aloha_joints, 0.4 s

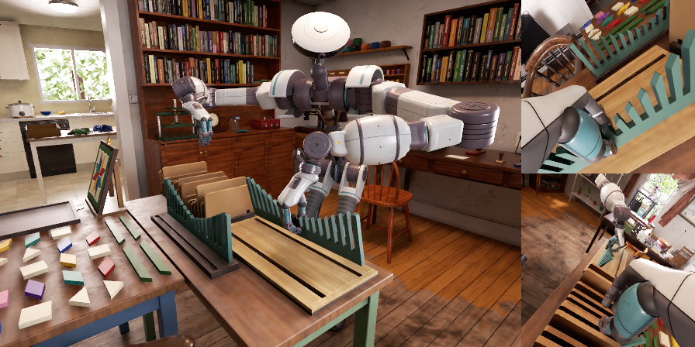R joints 81 85 -46 123 113 -68 -39, 528 -337 283, 0 -1 -100, 30 95 -1, 17, tips 21 39 153, 30 77 155, 6 77 154. L joints 102 57 -89 117 59 -68 49, 645 193 80, -23 9 -97, -93 28 25, 8, tips 21 -43 154, 30 -71 154, 5 -71 154. Torso joints 427. Base. Camera 1430 637 487, -77 -58 -26, -59 80 -1
[1.779, 0.994, -1.556, 2.051, 1.021, -1.184, 0.849, 0.07, 0.021, -0.043, 0.154, 0.030, -0.071, 0.154, 0.005, -0.071, 0.154, 1.421, 1.489, -0.811, 2.149, 1.980, -1.182, -0.680, 0.15, 0.021, 0.039, 0.153, 0.030, 0.077, 0.155, 0.006, 0.077, 0.154, 0.427, 0.000, 0.000, 0.000]

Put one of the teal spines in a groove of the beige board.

[1.757, 0.990, -1.560, 2.034, 1.001, -1.165, 0.847, 0.00, 0.020, -0.057, 0.150, 0.030, -0.063, 0.151, 0.006, -0.064, 0.151, 1.421, 1.489, -0.810, 2.149, 1.981, -1.182, -0.680, 0.15, 0.021, 0.039, 0.153, 0.030, 0.077, 0.155, 0.006, 0.077, 0.154, 0.427, 0.000, 0.000, 0.000]
